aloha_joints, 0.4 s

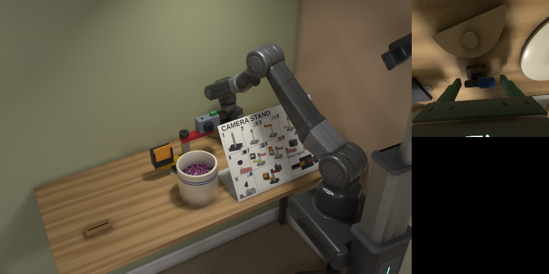R joints -18 60 62 5 72 15, 616 133 44, -26 0 -97, 2 -100 0, 90. Torso joints 515. Base. Camera -786 801 1191, 75 -29 -60, -39 -92 -5
[-0.317, 1.054, 1.085, 0.084, 1.253, 0.265, 0.82, 0.515, 0.000, 0.000, 0.000]

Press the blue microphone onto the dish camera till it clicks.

[-0.318, 1.055, 1.083, 0.084, 1.256, 0.266, 0.49, 0.515, 0.000, 0.000, 0.000]
